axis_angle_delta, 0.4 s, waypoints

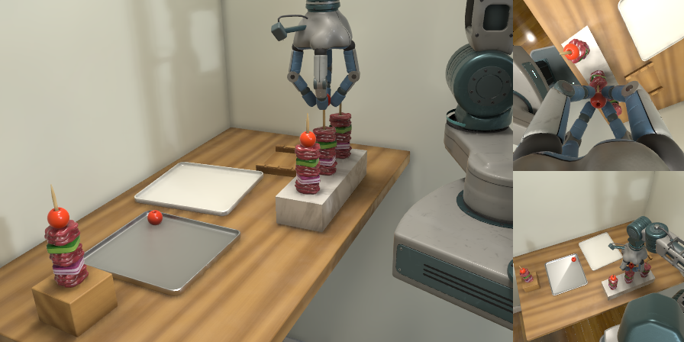R 400 52 209, -1 0 -100, 56 -83 0, 23, tips 0 -21 157, 21 0 157, 0 20 158, -21 0 157. Base. Camera -252 828 507, 68 -62 -40, -69 -72 -5

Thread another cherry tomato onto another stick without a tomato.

position: -0.1 0.0 -4.2; rotation: 0.82 -0.57 -0.05 0.1; gripper: 0.8; thumb: 0.0 0.3 -0.2; index: -0.6 -0.1 -0.3; middle: 0.0 -0.7 -0.3; ring: 0.6 -0.1 -0.3
base: 0.0 0.0 0.0
